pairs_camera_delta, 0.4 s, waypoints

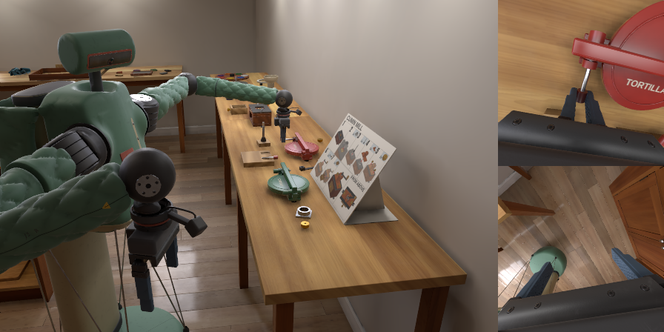R -159 206 727, 1 92 39, -18 39 -91, 110. L 172 -136 2056, 2 92 39, 10 39 -91, 17. Base. Camera 717, -1 -92 -39

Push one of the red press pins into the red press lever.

R: position x=+0 y=+0 z=+0 | L: position x=+29 y=-2 z=+3 rotation rx=+0.1 ry=+0.0 rz=+0.0 grip=-17 | base forward=+0 left=+0 turn_left=+0.0
